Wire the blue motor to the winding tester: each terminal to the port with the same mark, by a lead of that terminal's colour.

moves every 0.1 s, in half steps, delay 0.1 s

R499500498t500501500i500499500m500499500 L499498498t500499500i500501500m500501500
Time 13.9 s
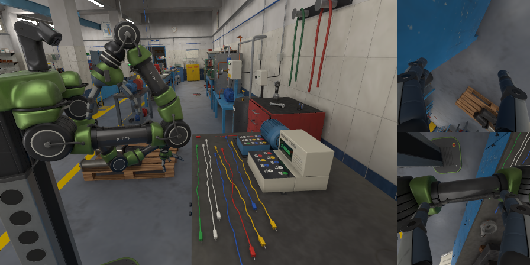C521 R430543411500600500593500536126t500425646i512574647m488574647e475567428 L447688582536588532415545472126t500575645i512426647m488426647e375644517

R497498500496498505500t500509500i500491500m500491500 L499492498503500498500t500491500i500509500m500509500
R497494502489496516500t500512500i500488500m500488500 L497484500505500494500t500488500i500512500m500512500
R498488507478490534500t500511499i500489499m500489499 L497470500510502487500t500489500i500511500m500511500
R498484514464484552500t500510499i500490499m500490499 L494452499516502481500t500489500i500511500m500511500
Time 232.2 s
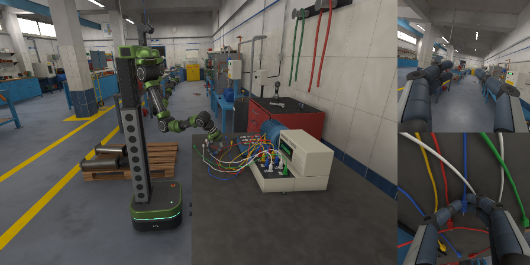C521 R521645542501599513402498521006t500489645i512511646m488512647e440615593 L427553848476458588597489521040t500529646i512472647m488472646e403623725

R503418508452464463500t500515493i500488495m500487494
R510408510442452459500
R517406510437448460500
R530410507434446462500t500517492i500486494m500485494
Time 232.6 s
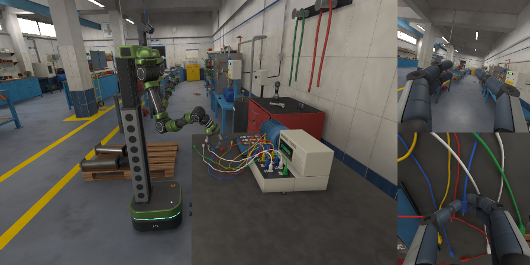C521 R522633542520597490402520498006t500489645i512512646m488512647e433618600 L427553848476458588597489521040t500529646i512472647m488472646e403623725

R542414506432446463500t500519491i500484494m500484493
R556420508431446465500t500521489i500483492m500482492
R564426509429448466500
R578432511428450464500
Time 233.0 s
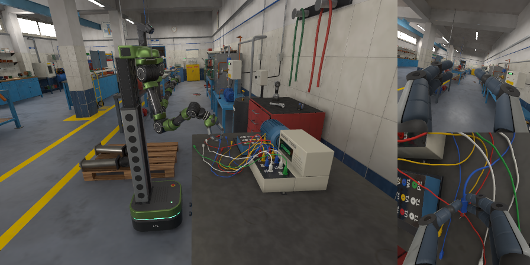C521 R530620543545582466414531460006t500489645i512512647m488512647e430620603 L427553848476458588597489521040t500529646i512472647m488472646e403623725

R588440511428454464500i500483493
R600452513428456464500
R608464511428460467500
R616480511429464469500
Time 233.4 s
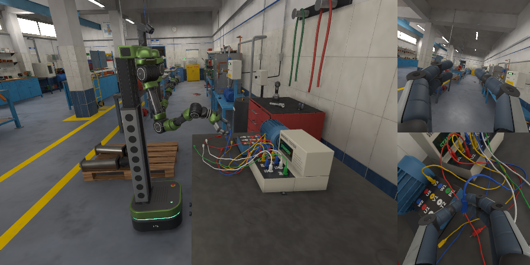C521 R543611544567559454431525432006t500489645i512512647m488512647e431620604 L427553848476458588597489521040t500529646i512472647m488472646e403623725

R620498507433468471500
R624518502435474474500
R626536495440480480500
R614548489450486487500
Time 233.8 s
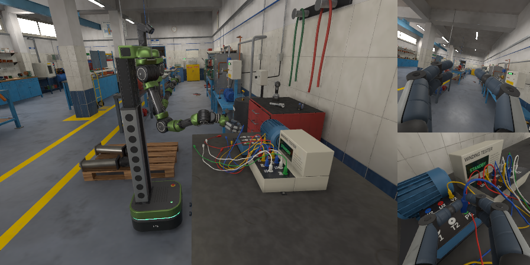C521 R565610545584525452449504414006t500489645i512512647m488512647e440617601 L427553848476458588597489521040t500529646i512472647m488472646e403623725

R598554487464490495500
R568546487
R542536489490496503500
R520520493
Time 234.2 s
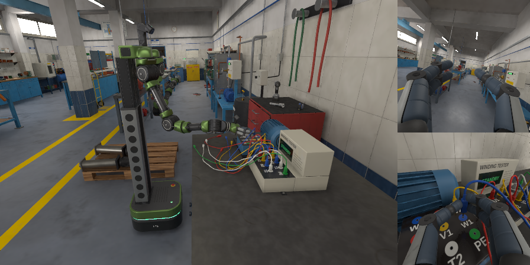C521 R580617543587513452453489412006t500489645i512512647m488512647e448613598 L427553848476458588597489521040t500529646i512472647m488472646e403623725

Rt500515493i500487494m500486494
R503502498498500501500t500515494i500488495m500487495
hold
hold
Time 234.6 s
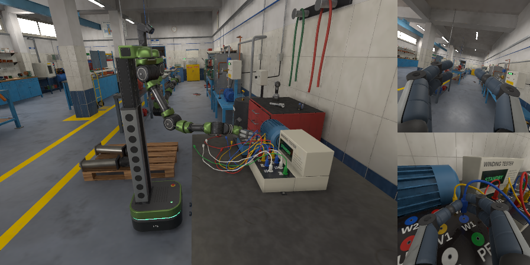C521 R583620542587513453454487412006t500489645i512512647m488512647e451611596 L427553848476458588597489521040t500529646i512472647m488472646e403623725

hold
hold
R497502500497500500500t500517492i500486494m500485494
R496508498496500501500t500519491i500485494m500484493
R496514498t500519490i500484493
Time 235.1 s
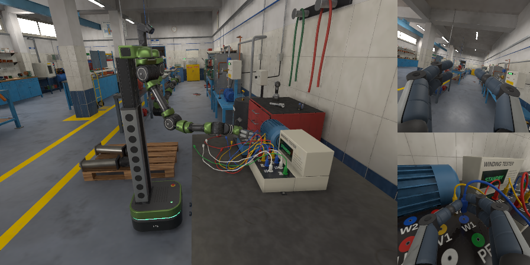C521 R583620542587512453454486412006t500489645i512512647m488512647e451611596 L427553848476458588597489521040t500529646i512472647m488472646e403623725

R497518500
R497518500m500483493
R498516501
hold
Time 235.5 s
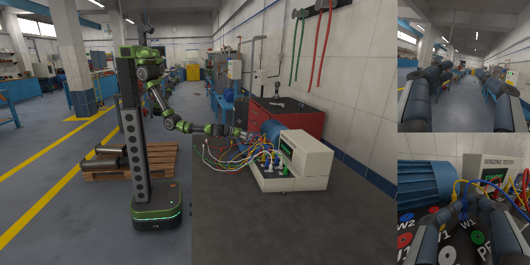C521 R583623542587512452454485412006t500489645i512512647m488512647e451611596 L427553848476458588597489521040t500529646i512472647m488472646e403623725

R496508501t500520490i500483493m500482492
R497506500500500500500t500522488i500481491m500480491
Rt500524486i500479490m500478489
Rt500525486i500478490m500477489
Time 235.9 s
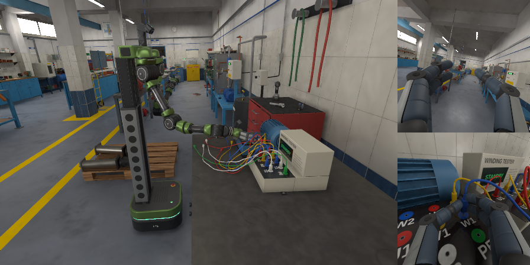C521 R582623542587511452454485412005t500490645i512512647m488512647e451611596 L427553849476458588597489521040t500529646i512472647m488472646e403623725

hold
Rt500525486
R497506500t500526485i500477489m500476488
R498516501501500502500t500526484
R498526501501500504500i500476488
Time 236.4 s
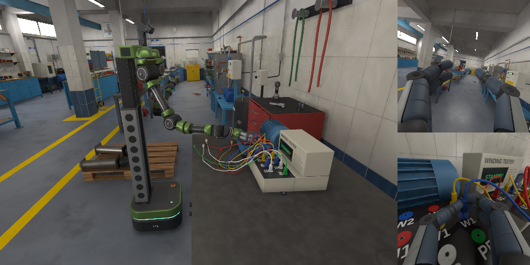C521 R583623542587511452454485412005t500490644i512512647m488512647e451611596 L427553849476458588597489521040t500529646i512472647m488472646e403623725

R498532501
R500532500502500506500
R500534500
R500536500
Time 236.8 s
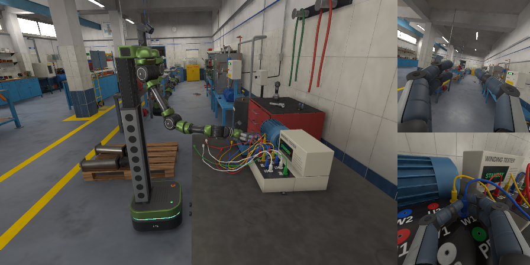C521 R583625542587512452454484413005t500491644i512512647m488512647e452610596 L427553849476458588597489521040t500529646i512472647m488472646e403623725

hold
R499532498
R499514498503500500500
R497504500502500499500
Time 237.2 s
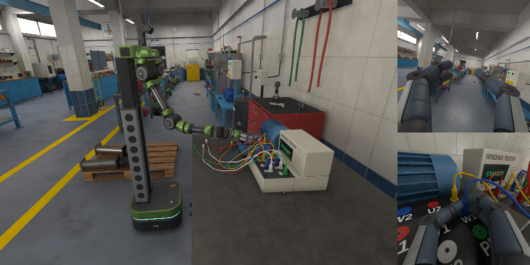C521 R583626542587512452454483413005t500491644i512513647m488513647e452611596 L427553849476459588597489521040t500529646i512472647m488472646e403623725

R497498500
R497494500
hold
hold
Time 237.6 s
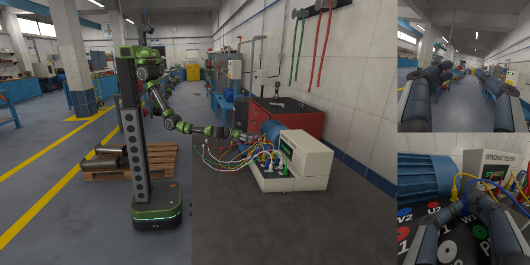C521 R583626542587511452454484413005t500491644i512512647m488513647e451611596 L427553849476458588597489521040t500529646i512472647m488472646e403623725

hold
Rt500521489i500480491m500479490
Rt500518491i500483493m500481492
Rt500521489i500481491m500479490
Rt500522488i500480491
Rt500513493i500488494m500487493
R498498501t500495499i500504498m500503497
Rt500482501i500515500m500514499
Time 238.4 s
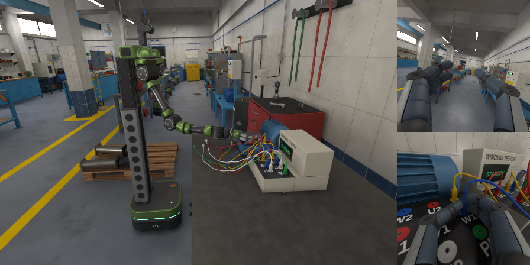C521 R583626542587512452454484413006t500490644i512512646m488513647e451611596 L427553848476458588597489521040t500529646i512472647m488472646e403623725

R494498505t500481502i500516501m500516500
R477494512500498497500t500485502i500513501
R456486521t500494500i500505500m500505500
R418472534509496498500t500499500m500501500
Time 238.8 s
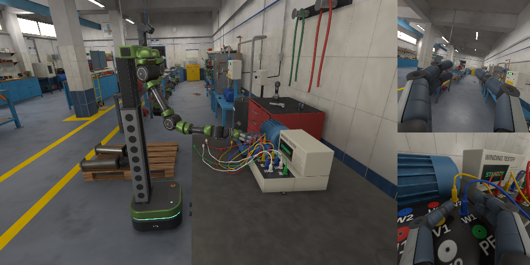C521 R581625543587511453454485412040t500471646i512528647m488528646e448613597 L427553848476458588597489521040t500529646i512472647m488472646e403623725

R383462548517494502500
R356468555531494512500
R345478557543496520500
R344486552550500530500
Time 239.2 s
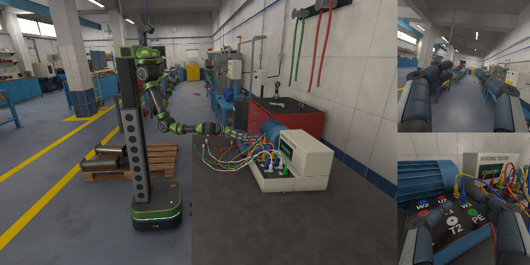C521 R563621550588519457457493410040t500471645i512528646m488528646e432620605 L427553848476458588597489521040t500529646i512472647m488472646e403623725

R344490549553502538500
R346492545555508544500
R347494540553514548500
R350498537551520552500
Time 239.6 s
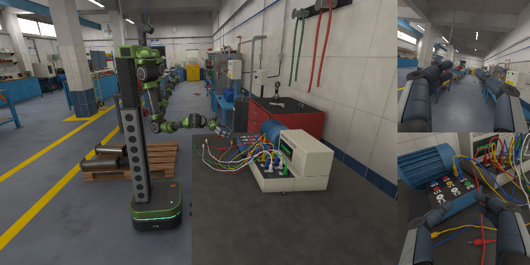C521 R539620558581547465455510411040t500471645i512528646m488528646e420622612 L427553848476458588597489521040t500529646i512472647m488472646e403623725

R352504536551526554500
R357510533549530556500
R363518531549534558500
R369526526549538558500
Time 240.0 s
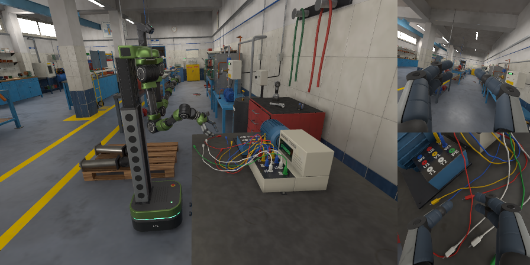C521 R516621564559576472440518422040t500471645i512528646m488528646e415623615 L427553849476458588597489521040t500529646i512472647m488472646e403623725

R380536523548540561500
R392550519550542563500
R409562516548540564500
R433568511543534558500
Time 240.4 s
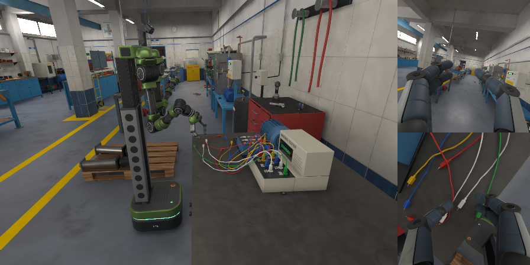C521 R496628568526596486420513441040t500471645i512528646m488528646e416623615 L427553849476458588597489521040t500529646i512472647m488472646e403623725

R455566506536526548500
R474554502526516535500
R486538501518510524500
R493522500
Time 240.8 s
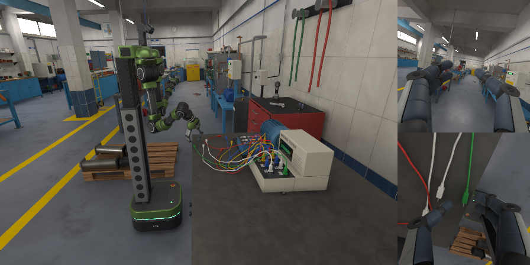C521 R489638569500600503411501455040t500471645i512528646m488528646e418623612 L427553848476458588597489521040t500529646i512472647m488472646e403623725

hold
hold
hold
hold
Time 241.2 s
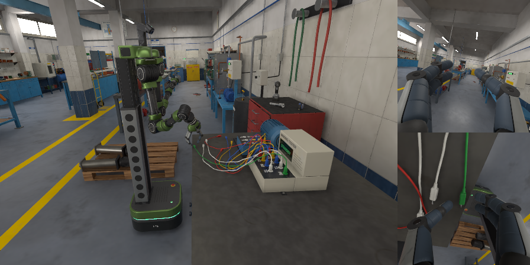C521 R488640569496600506410499456040t500471645i512528646m488528646e419622611 L427553849476458588597489521040t500529646i512472647m488472646e403623725

R499500498500500500500
R499502498500502500500t500504500i500496500m500496500
R499514498500514500500t500505500i500495500
R499526498500528500500t500505500m500496500
R499534498500530500500t500505500i500495500m500496500
R499534498500526500500t500505500i500495500m500496500
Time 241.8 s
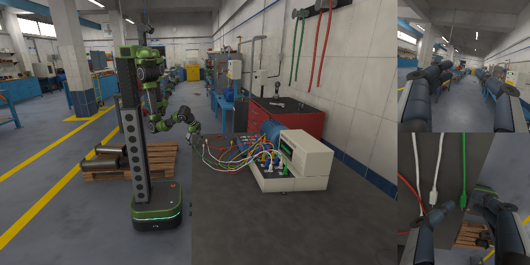C521 R489643569496600507406499466030t500477645i512523646m488523646e417623613 L427553848476458588597489521040t500529646i512472647m488472646e403623725

R497524500t500505500m500496500
Rt500505500i500495500m500496500
Rt500505500i500495500m500496500
Rt500505500m500496500
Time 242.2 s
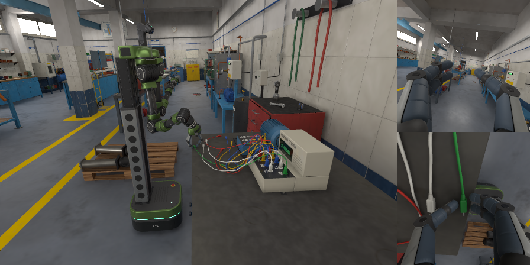C521 R488646569497600507404499472019t500483645i512517646m488519646e416623615 L427553849476458588597489521040t500529646i512472647m488472646e403623725

Rt500505500i500496500m500496500
Rt500505500i500496500m500496500
Rt500505500i500496500m500496500
Rt500499500i500501500m500496500
